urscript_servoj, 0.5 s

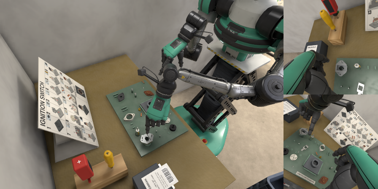R joints 28 -11 -30 123 -18 -115 20, 431 -21 248, 0 0 -100, 100 0 0, 72, tips 15 -12 123, 15 105 124, 6 44 74, -10 40 67, -21 39 60. L joints 71 23 -63 73 39 -91 77, 615 126 160, -13 -14 -98, -81 -56 18, 71, tips 15 12 123, 15 -104 124, 6 -44 74, -10 -40 66, -21 -39 60. Torso joints 307. Base. Camera 851 440 745, -34 -58 -74, -87 50 0
servoj([0.4815, -0.1893, -0.5292, 2.1411, -0.3076, -2.0144, 0.3564]) # right
rq_move(64) # right
set_thumb([0.015, -0.012, 0.123]) # right
set_index([0.015, 0.105, 0.124]) # right
set_middle([0.006, 0.044, 0.074]) # right
set_ring([-0.010, 0.040, 0.067]) # right
set_little([-0.021, 0.039, 0.060]) # right
servoj([1.2326, 0.4003, -1.1074, 1.2783, 0.6838, -1.5884, 1.3379]) # left
rq_move(67) # left
set_thumb([0.015, 0.012, 0.123]) # left
set_index([0.015, -0.104, 0.124]) # left
set_middle([0.006, -0.044, 0.074]) # left
set_ring([-0.010, -0.040, 0.066]) # left
set_little([-0.021, -0.039, 0.060]) # left
set_torso([0.307])
set_base([0.000, 0.000, 0.0000])

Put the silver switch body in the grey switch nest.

servoj([0.4856, -0.1914, -0.5282, 2.1413, -0.3076, -2.0186, 0.3552]) # right
set_index([0.015, 0.106, 0.124]) # right
set_ring([-0.010, 0.040, 0.066]) # right
servoj([1.3881, 0.3368, -1.3286, 1.1455, 0.6523, -1.5704, 1.5101]) # left
rq_move(66) # left
set_index([0.015, -0.106, 0.124]) # left
set_torso([0.305])
set_base([0.000, 0.000, -0.0001])
